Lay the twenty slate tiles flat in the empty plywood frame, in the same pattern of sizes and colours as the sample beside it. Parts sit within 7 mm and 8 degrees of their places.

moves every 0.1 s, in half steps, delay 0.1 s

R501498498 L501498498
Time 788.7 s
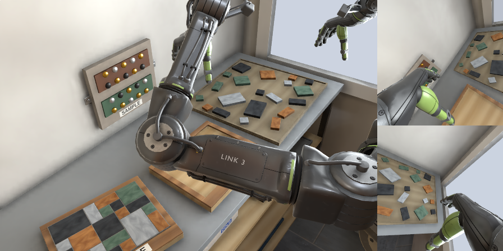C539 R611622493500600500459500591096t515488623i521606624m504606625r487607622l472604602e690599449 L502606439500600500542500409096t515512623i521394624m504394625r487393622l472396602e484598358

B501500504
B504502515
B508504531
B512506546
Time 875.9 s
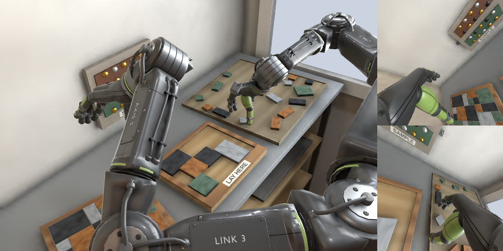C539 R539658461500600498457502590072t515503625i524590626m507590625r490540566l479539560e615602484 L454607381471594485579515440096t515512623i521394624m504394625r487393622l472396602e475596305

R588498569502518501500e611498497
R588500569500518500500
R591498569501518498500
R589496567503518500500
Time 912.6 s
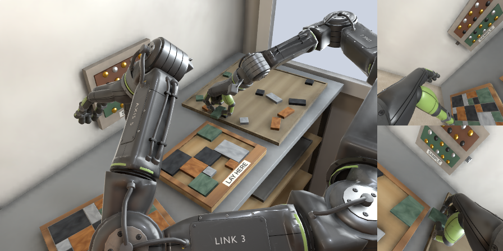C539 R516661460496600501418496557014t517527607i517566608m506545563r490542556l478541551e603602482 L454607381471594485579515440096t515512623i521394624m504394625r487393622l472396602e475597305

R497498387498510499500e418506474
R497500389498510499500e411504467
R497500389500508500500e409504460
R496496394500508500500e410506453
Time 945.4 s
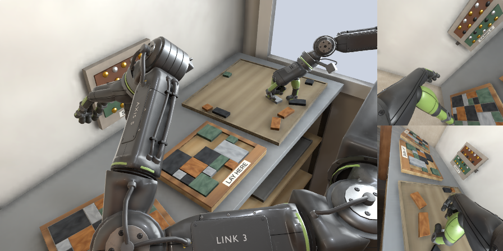C539 R575662483488599499401488493020t517522606i517572607m507543574r490540566l479539559e674602463 L454607381471594485579515440096t515512623i521394624m504394625r487393622l472396602e475596305

R568496578501532496500
R568500578501532496500
R569498580501534496500
R569498577499532494500
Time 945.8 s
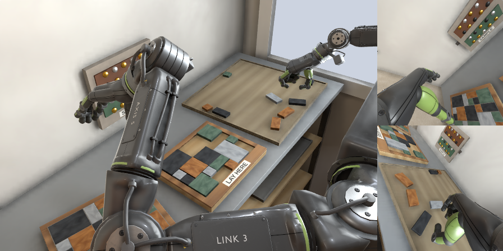C539 R590662501491600501402491517020t517522606i517572607m507543574r490540566l479539559e679600457 L454607381471594485579515440096t515512623i521394624m504394625r487393622l472396602e475596305

R564500573499530494500
R560506566501528496500
R546514551500524497500
R535522536500522497500e497504503
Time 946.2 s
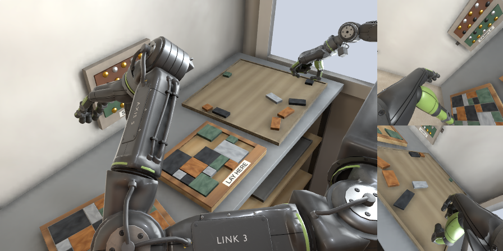C539 R604663516494600502408494538020t517522606i517572607m507543574r490540566l479539559e680599456 L454607381471594485579515440096t515512623i521394624m504394625r487393622l472396602e475596305

R524530527500516497500e495506506
R518534522501510498500e492506509
R510530510e492504509
R504522501e496504505
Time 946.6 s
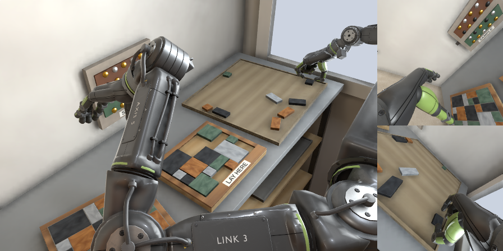C539 R609670522496600502412495548020t517522606i517572607m507543574r490540566l479539559e679600457 L454606381471594485579515440096t515512623i521394624m504394625r487393622l472396602e475596305

R500510497
hold
hold
hold
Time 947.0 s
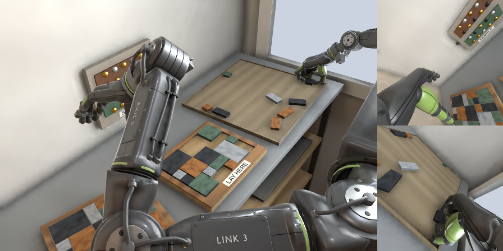C539 R609672522496600502412495548020t517522606i517572607m507543574r490540566l479539559e679601458 L454607381471594485579515440096t515512623i521394624m504394625r487393622l472396602e475596305

hold
hold
R498496496
hold
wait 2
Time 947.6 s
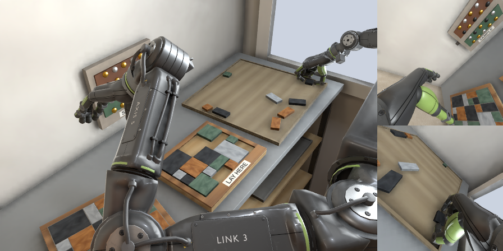C539 R609672522496600502412495548020t517522606i517572607m507543574r490540566l479539559e679601458 L454607381471594485579515440096t515512623i521394624m504394625r487393622l472396602e475596305

R500498497500502500500t500504500i500495500
R501496498
hold
Rt501503500i501495500
hold
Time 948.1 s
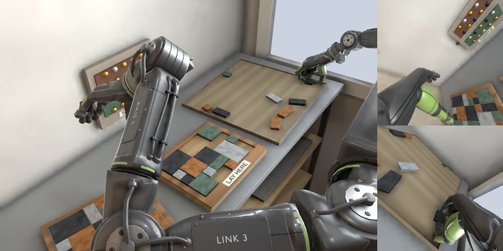C539 R609672522496600502413495548014t517526606i517567608m507543574r490540566l479539559e679600457 L454607381471594485579515440096t515512623i521394624m504394625r487393622l472396602e475596305

Rt500498500i500499500
Rt499501499i500497498m500500498r500500498l500500499
R500496497t500505498i501495497m500500497r500500497l501500497
R498486496t500507497i501494497m500500497
R495474493t501508498i501493498m500500497r500500497
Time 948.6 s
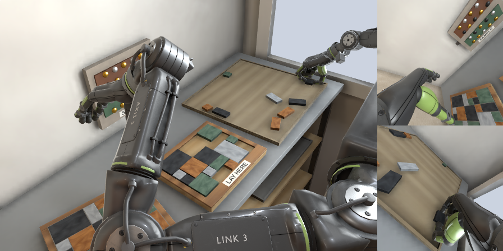C539 R609671522496600502413495548013t517526606i518566607m507543571r490540563l479539557e679600457 L454607381471594485579515440096t515512623i521394624m504394625r487393622l472396602e475596305

R487460487500502500500i501492498m500500497r500500497l501500497
R476454478m500500497
R455460461498504499500m500500497r500500497
R434472444m500500497r500500497l500500498
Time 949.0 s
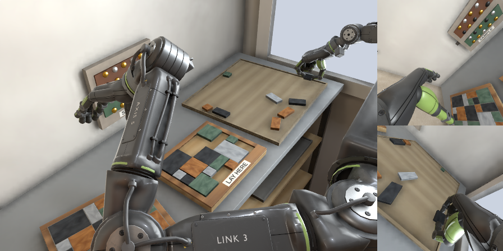C539 R604663517496600502414496550013t517526607i517565608m507543568r490540560l480539554e680599456 L454607381471594485579515440096t515512623i521394624m504394625r487393622l472396602e475596305

R421484433500504500500
R414494428500504500500m500500497r500501498l500501498
R411498425499504502500
R411498425499506502500
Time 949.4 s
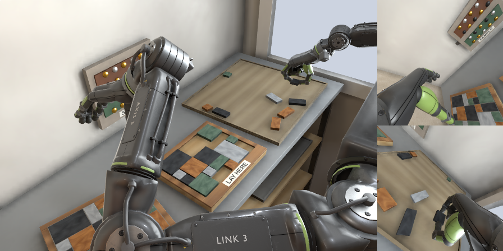C539 R586662503496600502415496552013t517526607i517566608m507543565r491540558l479540552e676599461 L454607381471594485579515440096t515512623i521394624m504394625r487393622l472396602e475596305

R413496427m500501498r499501499l500501499
R413496427500504500500
R413496427500506500500
R414498425500506500500m500501500r500501499l500501499
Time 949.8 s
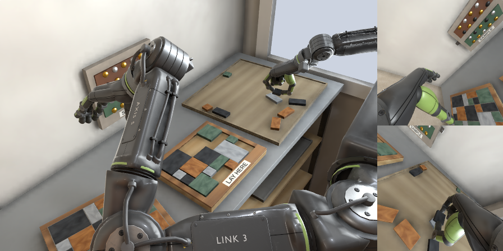C539 R566661488497600502417496555013t517526607i517566608m507544563r490541557l479541551e664604471 L454607381471594485579515440096t515512623i521394624m504394625r487393622l472396602e475596305

R416498426499504502500e408528547
R416498426499504502500e396524542
R413496427500506500500t500507496r500502499e383522539
R414498425e378526530
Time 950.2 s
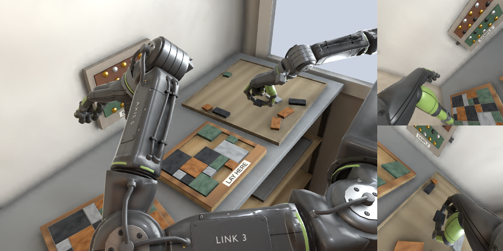C539 R547662472496600501419496559014t517526607i517566608m507545563r490542556l478542551e642610480 L454607381471594485579515440096t515512623i521394624m504394625r487393622l472396602e475596305

R416496426500504500500
R416498426500504500500
R416498426500506500500
R416498426e369516484
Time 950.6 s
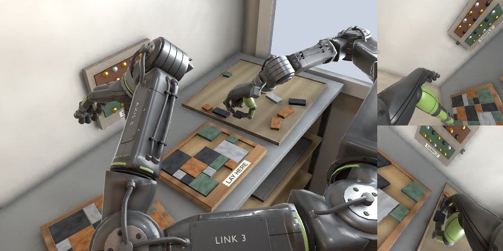C539 R528662457496600501421497561014t517527607i517566608m507545563r490543556l478542550e615616483 L454607381471594485579515440096t515512623i521394624m504394625r487393622l472396602e475596305

R416498426500504500500e374510475
R419498429500504500500e381506465
R428500436500504500500
R440504446
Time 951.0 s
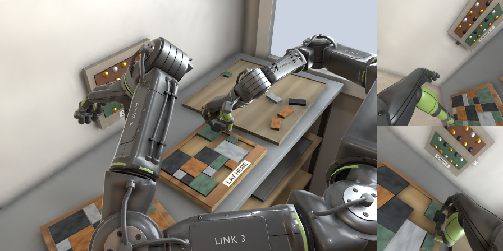C539 R510662443497600501423497564014t517527607i517566608m507545563r490543556l478542550e589618476 L454607381471594485579515440096t515512623i521394624m504394625r487393622l472396602e475596305

R457512460500502503500
R473516476
R490510490
R500502497
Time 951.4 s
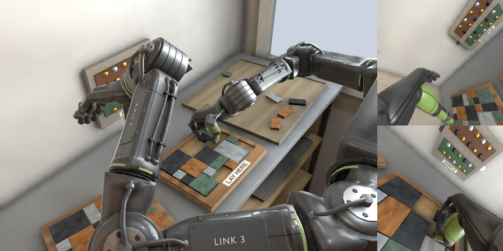C539 R503665437496600501424497565014t517527607i517566608m507545563r490543556l478542550e581620471 L454607381471594485579515440096t515512623i521394624m504394625r487393622l472396602e475596305

hold
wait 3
R503498503
R505498504
hold
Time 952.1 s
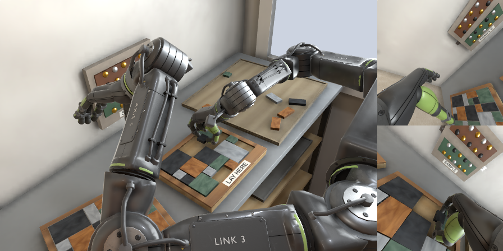C539 R503665437496600501424496565014t517527607i517566608m507545563r490543556l478542550e581620472 L454607381471594485579515440096t515512623i521394624m504394625r487393622l472396602e476596305

hold
hold
R504502501
R504508501
R504512501500500497500
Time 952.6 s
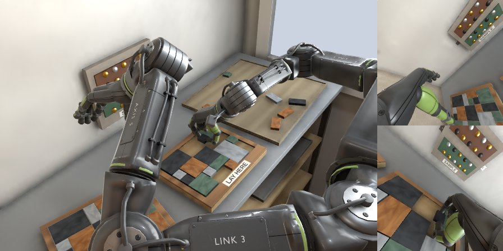C539 R503666438496600501424496565014t517527607i517566608m507545563r490543556l478542550e582621472 L454607381471594485579515440096t515512623i521394624m504394625r487393622l472396602e475596305

R504512501
R504510501500500500500
R504508501
hold
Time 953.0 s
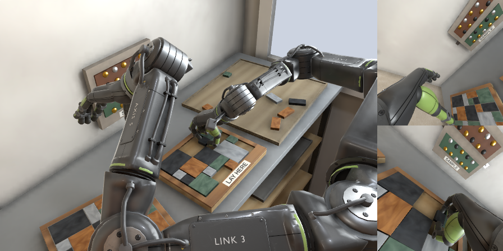C539 R504668438497600501424497565014t517527607i517566608m507545563r490543556l478542550e582622472 L454607381471594485579515440096t515512623i521394624m504394625r487393622l472396602e475596305

hold
Rt500503499i501495498
Rt500499500i500499500
R503498500t500498500i500502500
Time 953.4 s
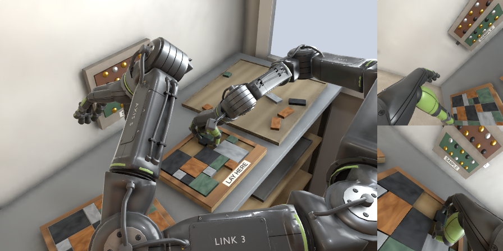C539 R504668438497600501424497565014t517526607i517566608m507545563r490543556l478542550e582622472 L454607381471594485579515440096t515512623i521394624m504394625r487393622l472396602e475596305

R504496498t499495501i499504500
R504488498t499494500i499506499m500499503r500499502l500499501
R506478499m500499507r500496503l500499503
R518472507502498501500t500499499m500498507r500499505l501498506
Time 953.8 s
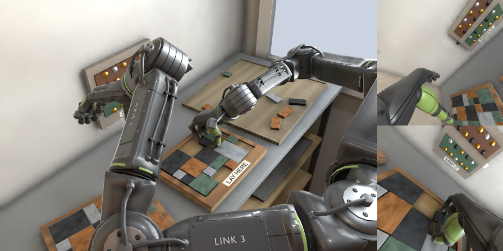C539 R504666438497600501424497565022t517521607i517572608m507544566r490542557l478541552e582621472 L454607381471594485579515440096t515512623i521394624m504394625r487393622l472396602e475596305

R536470513500492500500m500499507r500499504l500500504e532480521
R556478523500488500500m500500505r500500507l500499503e559482532
R576486531500486500500i500499500l500500502e582486538
R590494535500484500500e605492539
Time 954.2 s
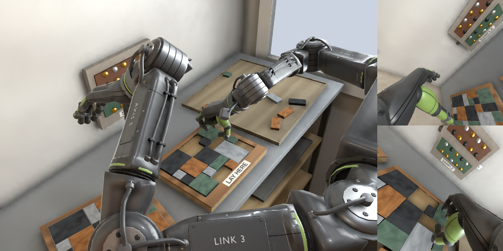C539 R515662442497600501419497559022t517521606i517573608m507543573r490540564l478540556e594618478 L454607381471594485579515440096t515512623i521394624m504394625r487393622l472396602e475596305

R595496538500484500500l500500502e616488532
R597498540500484500500e629486525
R598500538500482500500l500500502e632478512
R596498537500482500500e641476501
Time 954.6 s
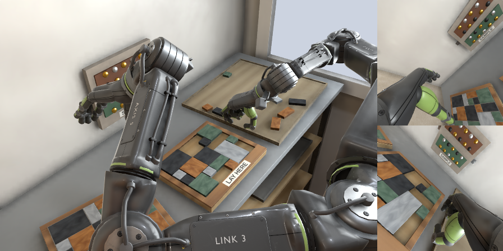C539 R536662450496600501412496548021t517521606i517572608m507544574r490540566l478540558e621614483 L454607381471594485579515440096t515512623i521394624m504394625r487393622l472396602e476596305

R595498536500482500500l501500501
R590502535500484500500
R583508531500486500500
R568516527500488500500
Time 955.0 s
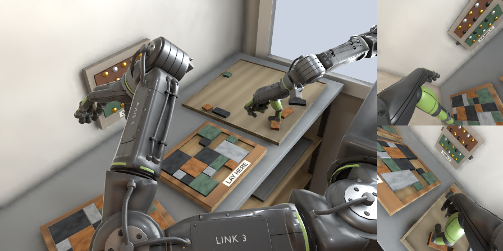C539 R555663457496600501407496537021t517521606i517572608m507544574r490540566l479540559e650609477 L454607381471594485579515440096t515512623i521394624m504394625r487393622l472396602e475596305

R555524521500490500500
R536532513500492500500
R518536507500494500500
R507530501
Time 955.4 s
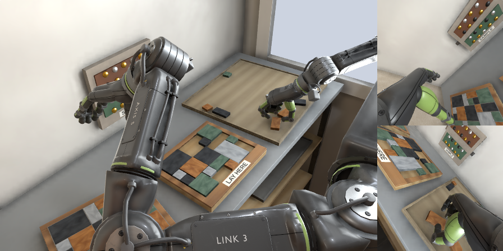C539 R564669460495600501405495530021t517521606i517572608m507544574r490540566l479540559e661606472 L454607381471594485579515440096t515512623i521394624m504394625r487393622l472396602e475596305

R503522500
R501510498
hold
hold
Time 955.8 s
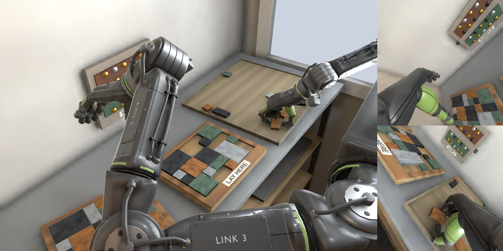C539 R564672460496600501405496530021t517522606i517572608m507544574r490540566l479540559e661607472 L454607381471594485579515440096t515512623i521394624m504394625r487393622l472396602e475596305

hold
hold
R500500497
R498500496
R500498497t500501500
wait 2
